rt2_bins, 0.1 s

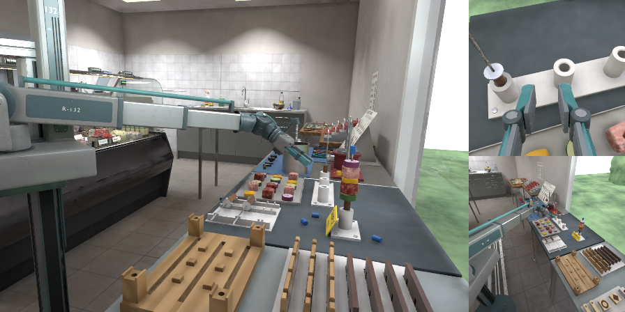R 476 848 927, 80 26 -54, 30 -95 -1, 24. Base. Camera 1110 -116 1167, -71 67 -20, 68 73 3

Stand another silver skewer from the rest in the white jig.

0 130 116 127 125 138 117 191 128 128 128
